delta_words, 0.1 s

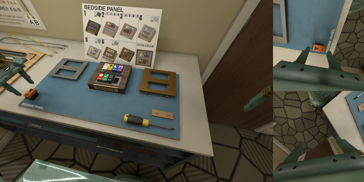R 383 309 145, -1 100 0, -82 -1 58, 110. L -482 391 326, 1 100 0, -25 0 -97, 58. Base. Head 12 52. Camera 473, 0 79 62, 100 0 0

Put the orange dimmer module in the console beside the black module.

R right 0 L left 1 down 8 near 1 B500500500
